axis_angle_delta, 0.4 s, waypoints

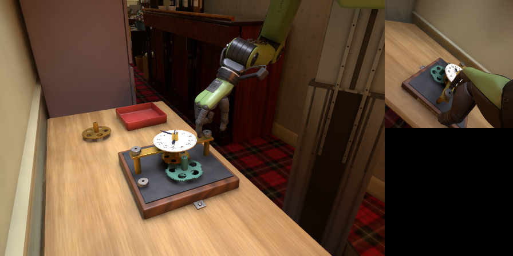R 346 -251 108, 0 0 -100, 96 -29 0, 42, tips 15 8 124, 15 85 125, 6 44 74, -10 40 66. Base. Camera 869 114 430, -69 -57 -44, -64 77 1

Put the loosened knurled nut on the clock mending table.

position: 1.4 -0.3 0.1; rotation: 0.01 0.00 -1.00 1.2; gripper: 3.2; thumb: 0.0 0.7 0.0; index: 0.1 -0.8 0.0; middle: -0.1 0.0 0.0; ring: 0.0 0.0 0.1
base: 0.0 0.0 0.0
